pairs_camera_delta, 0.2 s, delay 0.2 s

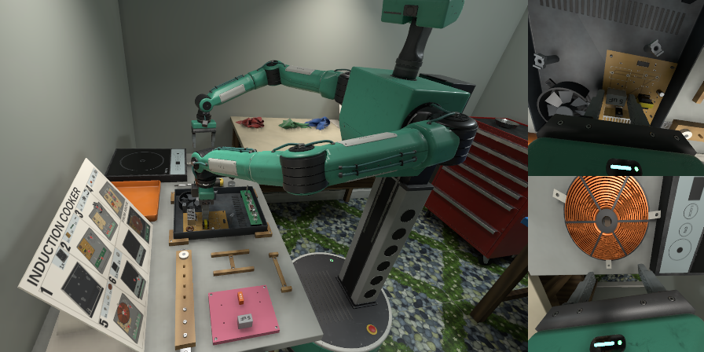R -301 -157 1373, -12 86 50, -91 11 -41, 80. L -209 128 974, -13 86 50, 25 52 -82, 44. Base. Camera 661, 12 -86 -50

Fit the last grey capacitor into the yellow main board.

L: position x=+24 y=-16 z=-57 rotation rx=+1.3 ry=-8.1 rz=-4.8
